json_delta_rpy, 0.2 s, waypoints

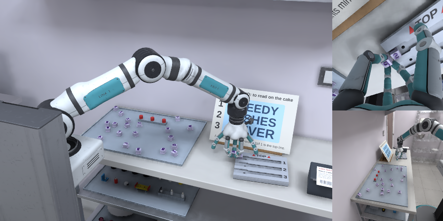R 521 -509 42, 0 0 -100, -99 -12 0, 18, tips 0 -17 146, 90 -29 145, 9 14 146, -10 14 146, -89 -29 145. Base. Camera -716 -707 860, 83 34 -45, 37 -93 -2

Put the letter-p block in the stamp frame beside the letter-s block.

{"arm": {"position": {"x": 1.2, "y": -17.5, "z": -0.2}, "rotation": {"roll": -0.2, "pitch": -0.3, "yaw": 0.0}, "grip": 0.02, "thumb": {"thumb_x": 0.0, "thumb_y": 12.1, "thumb_z": -6.9}, "index": {"index_x": -0.3, "index_y": 0.2, "index_z": 0.2}, "middle": {"middle_x": -4.0, "middle_y": -9.9, "middle_z": -5.1}, "ring": {"ring_x": 5.2, "ring_y": -11.8, "ring_z": -7.0}, "little": {"little_x": -0.4, "little_y": 0.3, "little_z": 0.3}}}
